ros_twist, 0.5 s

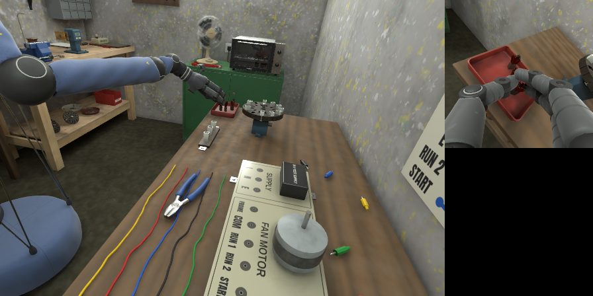R 1008 -180 62, 80 -15 -57, 11 -91 39, 1, tips 0 -12 176, 15 2 175, -15 20 179. Base. Camera 597 -1157 407, 36 79 -49, 93 -37 8

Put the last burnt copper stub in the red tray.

twist: {linear: {x: -0.001, y: 0.000, z: -0.006}, angular: {x: 0.00, y: 0.00, z: 0.00}}
gripper: {position: 0.000}
thumb: {thumb_x: 0.000, thumb_y: -0.003, thumb_z: 0.002}
index: {index_x: 0.000, index_y: 0.000, index_z: 0.000}
middle: {middle_x: 0.000, middle_y: 0.007, middle_z: 0.002}
cmd_vel: {linear: {x: 0.000, y: 0.000}, angular: {z: 0.000}}
